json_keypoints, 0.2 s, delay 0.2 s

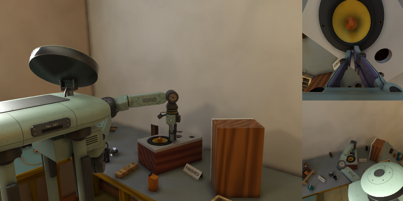R 763 -16 175, 0 0 -100, 89 45 0, 7. Base. Camera -331 -899 701, 71 67 -21, 69 -73 -3
{"arm": {"points": [763.5, -15.8, 294.6, 751.3, -21.8, 174.6, 775.2, -9.8, 174.6]}, "base": [0.0, 0.0, 0.000]}

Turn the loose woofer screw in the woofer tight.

{"arm": {"points": [761.2, -15.4, 293.6, 750.9, -15.9, 173.6, 771.2, -14.9, 173.6]}}
